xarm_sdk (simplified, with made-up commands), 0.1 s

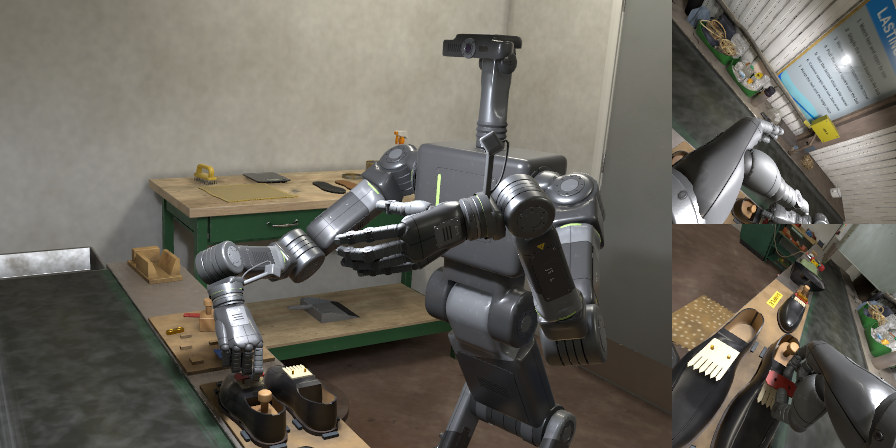R 559 -93 83, -5 0 -100, 29 96 -2, 9, tips 18 30 107, 18 62 108, 6 45 63, -10 43 56, -22 42 51. L 589 212 445, 24 -96 -12, -92 -26 29, 96, tips 15 12 123, 21 -106 124, 4 -106 125, -13 -107 122, -28 -104 102. Base. Camera 1312 908 688, -67 -70 -24, -73 68 4
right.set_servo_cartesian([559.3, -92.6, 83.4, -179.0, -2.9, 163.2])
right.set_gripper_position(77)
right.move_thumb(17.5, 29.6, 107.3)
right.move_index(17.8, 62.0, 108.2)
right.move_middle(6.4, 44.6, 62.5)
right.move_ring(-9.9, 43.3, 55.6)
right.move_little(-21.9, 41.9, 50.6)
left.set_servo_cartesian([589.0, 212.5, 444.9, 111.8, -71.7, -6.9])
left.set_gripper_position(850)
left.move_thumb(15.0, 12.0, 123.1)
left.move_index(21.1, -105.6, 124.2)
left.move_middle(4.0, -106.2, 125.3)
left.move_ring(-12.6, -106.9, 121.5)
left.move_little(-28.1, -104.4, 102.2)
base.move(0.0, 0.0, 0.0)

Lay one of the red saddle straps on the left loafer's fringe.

right.set_servo_cartesian([558.6, -92.4, 76.1, -178.9, -3.0, 163.3])
right.set_gripper_position(0)
right.move_thumb(17.2, 35.5, 104.3)
right.move_index(19.2, 54.4, 104.7)
right.move_middle(6.4, 44.7, 62.4)
right.move_ring(-10.1, 43.5, 55.4)
right.move_little(-21.4, 41.5, 50.9)
left.set_servo_cartesian([589.0, 212.6, 444.9, 112.0, -71.7, -7.0])
base.move(-0.3, -0.1, 0.0)
